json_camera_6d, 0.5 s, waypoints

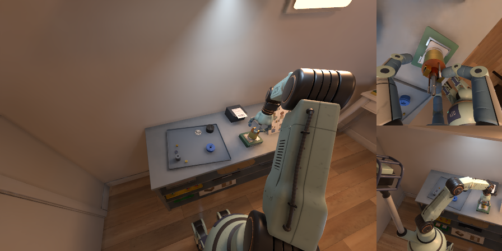R 431 39 786, 0 75 67, 30 64 -71, 49, tips 0 -66 145, 15 5 130, -15 4 131. Base. Camera 1515, 0 -67 -74
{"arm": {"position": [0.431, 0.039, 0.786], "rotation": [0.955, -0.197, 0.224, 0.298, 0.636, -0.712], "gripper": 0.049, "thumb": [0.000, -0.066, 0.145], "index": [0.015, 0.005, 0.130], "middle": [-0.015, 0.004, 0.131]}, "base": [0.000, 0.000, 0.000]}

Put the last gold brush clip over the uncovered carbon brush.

{"arm": {"position": [0.431, 0.042, 0.789], "rotation": [0.954, -0.197, 0.224, 0.298, 0.636, -0.712], "gripper": 0.034, "thumb": [0.000, -0.066, 0.145], "index": [0.008, 0.005, 0.127], "middle": [-0.007, 0.004, 0.127]}, "base": [0.000, 0.000, 0.000]}
